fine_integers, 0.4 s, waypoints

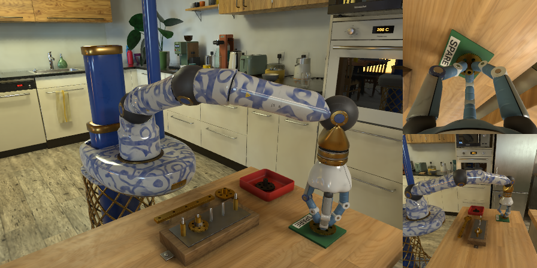R 670 122 883, 0 0 -100, 100 -5 0, 9, tips 0 -14 146, 11 6 146, -10 5 147. Base. Camera 932 -462 1288, -72 62 -31, 65 76 -2
67011,12177,88323,-22751,-21613,31,920,0,-1435,14606,1053,564,14641,-1018,539,14658,0,0,0

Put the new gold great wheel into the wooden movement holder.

65966,11342,93161,-22749,-21614,24,0,0,-820,14281,190,114,14203,-153,92,14218,1,8,0
